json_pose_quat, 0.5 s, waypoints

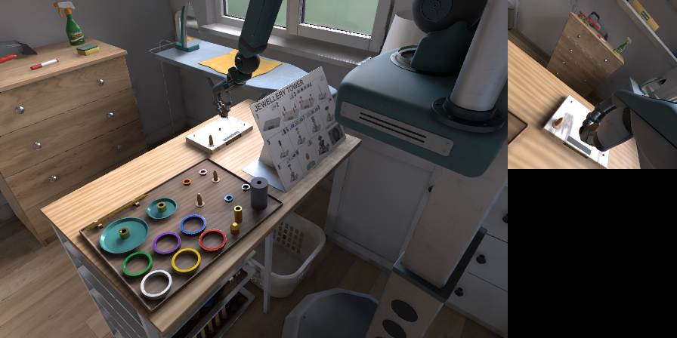R 677 2 982, -1 0 -100, 100 -3 -1, 6, tips 15 36 124, 24 56 125, 6 58 125. Base. Camera -139 668 1534, 56 -56 -61, -71 -71 0
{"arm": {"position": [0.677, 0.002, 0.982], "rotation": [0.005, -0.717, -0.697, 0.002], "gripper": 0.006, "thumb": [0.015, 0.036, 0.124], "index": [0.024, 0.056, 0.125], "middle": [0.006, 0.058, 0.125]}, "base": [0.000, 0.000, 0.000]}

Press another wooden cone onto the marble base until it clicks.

{"arm": {"position": [0.726, -0.124, 0.916], "rotation": [0.000, -0.777, -0.630, 0.001], "gripper": 0.000, "thumb": [0.016, 0.043, 0.122], "index": [0.023, 0.053, 0.124], "middle": [0.006, 0.054, 0.124]}}
